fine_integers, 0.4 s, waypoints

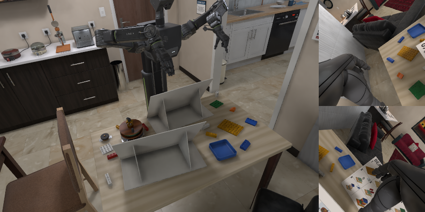R 512 -272 402, 0 0 -100, 100 0 0, 81, tips 13 -10 103, 18 89 104, 3 90 105, -11 90 102, -24 88 86. L 463 190 382, 0 0 -100, -100 0 0, 61, tips 13 11 103, 13 -89 104, 5 -37 63, -8 -33 56, -18 -33 50. Base. Camera 1275 -782 817, -71 41 -57, 55 83 -8
51235,-27248,40229,22180,22197,-17,8060,1253,-1036,10329,1775,8899,10427,330,8962,10528,-1055,8990,10218,-2367,8784,8576,46342,18999,38245,22210,-22200,52,6078,1275,1063,10321,1295,-8890,10388,504,-3661,6251,-849,-3346,5609,-1815,-3251,5021,0,0,0

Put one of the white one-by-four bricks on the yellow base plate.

51645,-27629,39932,22208,22225,-7,8060,1252,-1034,10329,1776,8898,10428,330,8961,10529,-1056,8989,10218,-2367,8783,8577,46743,18638,38132,22206,-22209,-14,6067,1271,1038,10330,1336,-8907,10422,480,-3635,6311,-856,-3265,5665,-1766,-3275,5139,6124,-3763,205
